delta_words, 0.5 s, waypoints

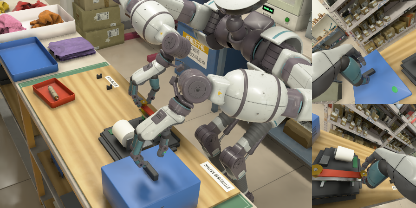R -20 833 1209, -1 100 -1, -99 -1 -14, 12, tips 16 39 152, 33 76 154, 5 67 152. L 11 768 834, 0 100 0, 87 0 49, 42, tips 21 -26 153, 30 -89 154, 6 -89 154. Base. Camera 1815, 2 57 82, 100 -3 0

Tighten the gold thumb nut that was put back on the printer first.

R right 2 up 5 near 1 tipaway 1 ccw 15 tipright 1 open 3t499498499i502502500m500501500 L down 1 near 1 tipaway 0 open 1t501500500i500500500m500500500 B500500500
